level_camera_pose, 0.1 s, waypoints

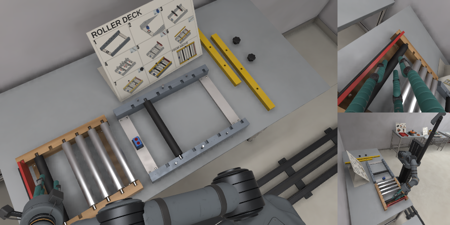R -354 863 106, -34 74 58, -38 -67 64, 40. Base. Camera 1783, 4 92 39, 100 -5 0
R412716276466574558462433564040 B500500500

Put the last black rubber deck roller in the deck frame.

R412719277465574557462433564040 B500499500
